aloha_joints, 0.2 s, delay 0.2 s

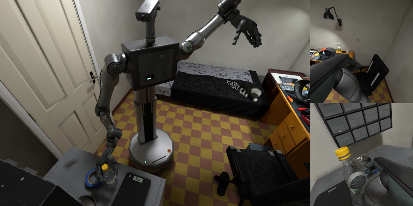R joints -14 21 120 -23 -63 116, 511 -491 87, 78 7 -62, 8 -100 -1, 55, tips 18 20 148, 28 92 149, 7 92 149, -12 48 75, -25 47 68. L joints 48 119 136 -84 86 -52, 430 418 686, 56 -33 -76, -47 -88 3, 114, tips 18 13 147, 25 -124 148, 5 -124 149, -15 -125 145, -33 -123 122. Torso joints 929. Camera 933 -402 946, -68 33 -65, 44 90 0
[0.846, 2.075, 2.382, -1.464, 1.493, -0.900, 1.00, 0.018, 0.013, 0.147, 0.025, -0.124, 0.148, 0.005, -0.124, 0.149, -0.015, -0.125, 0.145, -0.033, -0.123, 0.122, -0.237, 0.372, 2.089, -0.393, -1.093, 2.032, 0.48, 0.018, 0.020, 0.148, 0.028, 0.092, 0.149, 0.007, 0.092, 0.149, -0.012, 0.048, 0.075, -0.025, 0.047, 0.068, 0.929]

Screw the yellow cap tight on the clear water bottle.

[0.847, 2.074, 2.382, -1.464, 1.494, -0.900, 1.00, 0.018, 0.013, 0.147, 0.025, -0.124, 0.148, 0.005, -0.124, 0.149, -0.015, -0.125, 0.145, -0.033, -0.123, 0.122, -0.237, 0.373, 2.090, -0.393, -1.093, 2.032, 0.33, 0.019, 0.036, 0.145, 0.027, 0.082, 0.148, 0.007, 0.083, 0.147, -0.012, 0.048, 0.071, -0.025, 0.047, 0.064, 0.929]
